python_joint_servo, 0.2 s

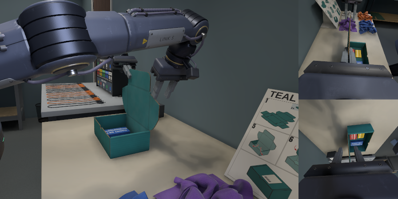R joints 20 63 64 39 -43 94 -75, 644 -180 229, -1 50 -87, -100 -1 1, 36. L joints -11 58 -34 47 65 92 74, 645 77 261, 0 -85 -53, -100 0 0, 2. Torso joints 510. Base. Camera 321 -686 350, 47 85 -23, 88 -47 4
right.servo_j([0.357, 1.099, 1.110, 0.687, -0.759, 1.634, -1.310])
right.gripper.move(0.036)
left.servo_j([-0.188, 1.007, -0.596, 0.815, 1.140, 1.599, 1.298])
left.gripper.move(0.002)
torso.move(0.510)
base.move(0.000, 0.000, 0.000)

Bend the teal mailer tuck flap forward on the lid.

right.servo_j([0.358, 1.098, 1.110, 0.689, -0.759, 1.633, -1.310])
left.servo_j([-0.219, 0.947, -0.596, 0.943, 1.141, 1.510, 1.145])
left.gripper.move(0.000)
